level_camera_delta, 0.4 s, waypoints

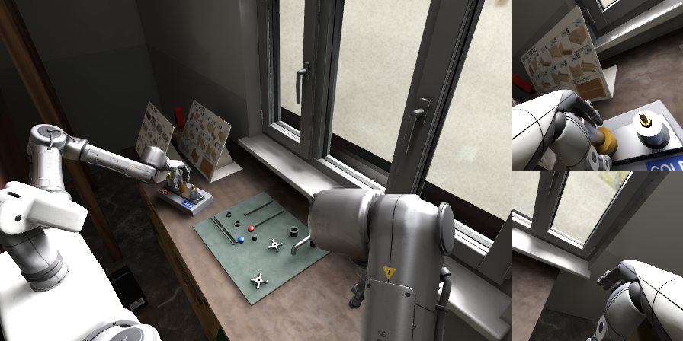R 193 466 308, 0 100 1, 96 0 27, 104, tips 9 -10 133, 25 112 135, 7 113 135, -11 113 131. L -382 818 1095, 0 100 -1, -37 -1 -93, 49, tips 13 -18 134, 25 -83 136, 7 -84 136, -11 -43 71. Base. Camera 1690, -3 57 82, 100 5 0

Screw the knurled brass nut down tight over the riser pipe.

R500500500500500500500 L500501500500403500501t500501500m500499500r500500499 B500500500
